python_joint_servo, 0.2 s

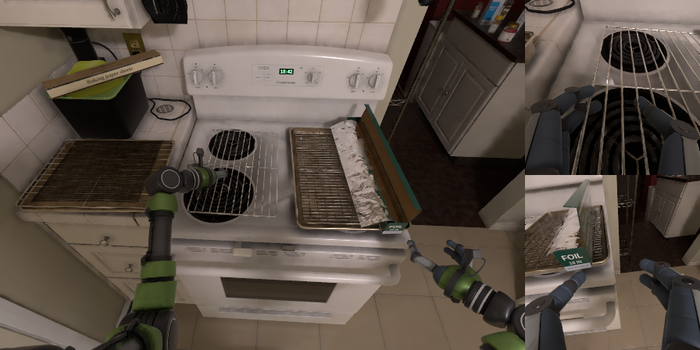R joints 56 -10 124 75 -104 38, 454 -409 76, 91 -4 -42, -4 -100 0, 76, tips 0 -47 146, 12 46 147, -12 46 147. L joints 7 15 97 47 -72 62, 722 215 43, 80 3 -60, -1 -100 -6, 50, tips 0 39 145, 12 -33 146, -12 -22 145. Torso joints 613. Camera 112 4 702, 67 3 -74, 5 -100 0
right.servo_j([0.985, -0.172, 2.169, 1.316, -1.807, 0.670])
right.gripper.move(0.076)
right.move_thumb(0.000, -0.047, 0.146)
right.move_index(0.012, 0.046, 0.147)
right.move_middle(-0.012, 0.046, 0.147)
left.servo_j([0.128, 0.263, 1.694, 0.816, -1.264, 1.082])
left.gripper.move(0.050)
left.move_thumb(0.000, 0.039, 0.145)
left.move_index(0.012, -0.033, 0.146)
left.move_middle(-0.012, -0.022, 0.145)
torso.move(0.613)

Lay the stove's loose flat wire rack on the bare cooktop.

right.gripper.move(0.077)
right.move_thumb(0.000, -0.048, 0.146)
left.servo_j([0.162, 0.255, 1.663, 0.854, -1.255, 1.026])
left.gripper.move(0.035)
left.move_thumb(0.000, 0.009, 0.137)
left.move_index(0.012, -0.006, 0.139)
left.move_middle(-0.012, -0.013, 0.142)
